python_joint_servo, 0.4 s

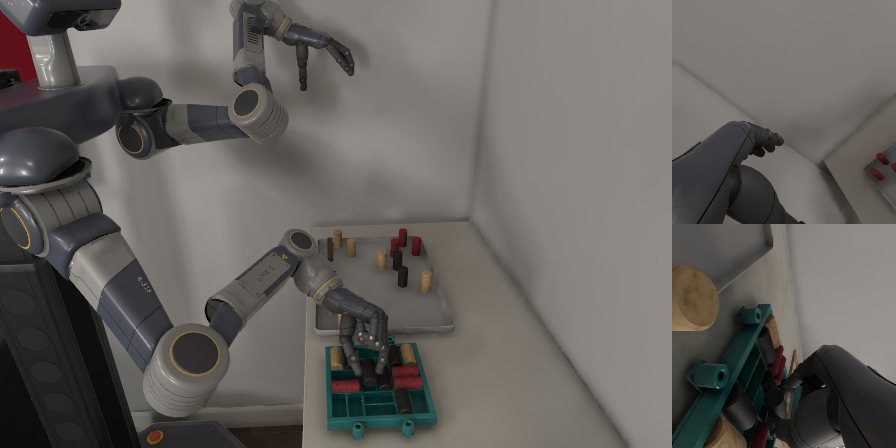R joints 34 59 -93 95 0 -102 43, 535 -241 905, 4 -71 -71, 99 -4 9, 10, tips 15 29 124, 15 63 126, 7 45 64, -10 42 58, -22 41 52. L joints -22 105 43 98 -54 -115 -64, 490 303 1288, 31 8 -95, -95 12 -30, 96, tips 15 12 123, 21 -106 124, 4 -106 125, -13 -107 122, -28 -104 102. Torso joints 578. Base. Camera 464 -827 1471, 3 89 -45, 100 -5 -2
right.servo_j([0.601, 1.026, -1.629, 1.655, -0.003, -1.784, 0.755])
right.gripper.move(0.010)
right.move_thumb(0.015, 0.029, 0.124)
right.move_index(0.015, 0.063, 0.126)
right.move_middle(0.007, 0.045, 0.064)
right.move_ring(-0.010, 0.042, 0.058)
right.move_little(-0.022, 0.041, 0.052)
left.servo_j([-0.386, 1.827, 0.748, 1.715, -0.938, -2.010, -1.111])
left.gripper.move(0.096)
left.move_thumb(0.015, 0.012, 0.123)
left.move_index(0.021, -0.106, 0.124)
left.move_middle(0.004, -0.106, 0.125)
left.move_ring(-0.013, -0.107, 0.122)
left.move_little(-0.028, -0.104, 0.102)
torso.move(0.578)
base.move(0.000, 0.000, 0.000)

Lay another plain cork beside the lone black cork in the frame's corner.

right.servo_j([0.604, 1.022, -1.633, 1.654, -0.006, -1.781, 0.756])
right.gripper.move(0.015)
right.move_thumb(0.015, 0.026, 0.124)
right.move_index(0.015, 0.067, 0.126)
right.move_middle(0.007, 0.044, 0.069)
right.move_ring(-0.010, 0.039, 0.061)
right.move_little(-0.021, 0.039, 0.055)
base.move(0.000, 0.000, 0.001)
